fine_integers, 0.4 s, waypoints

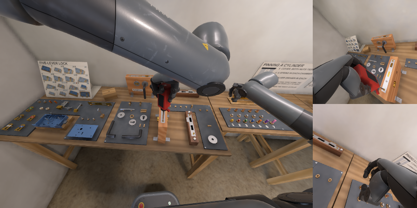R 588 -524 163, 0 0 -100, 92 -39 0, 8, tips 18 29 108, 25 63 109, 6 44 75, -13 40 66. L 437 -62 347, 1 -1 -100, -68 -73 0, 35, tips 12 -21 123, 26 -72 125, 6 -73 125, -14 -43 56. Base. Camera 131 -6 612, 70 -5 -71, -7 -100 0
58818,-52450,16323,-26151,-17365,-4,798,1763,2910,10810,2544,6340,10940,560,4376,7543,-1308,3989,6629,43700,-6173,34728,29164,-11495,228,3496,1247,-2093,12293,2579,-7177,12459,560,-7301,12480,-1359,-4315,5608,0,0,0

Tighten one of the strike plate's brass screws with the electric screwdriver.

58800,-52461,16326,-26155,-17367,-14,837,1772,2916,10810,2550,6345,10936,560,4372,7562,-1328,4001,6568,43702,-6248,35815,29138,-11584,171,2007,2060,-6701,10296,2390,-4690,11637,560,-4921,11560,-1347,-4298,5604,12,0,1
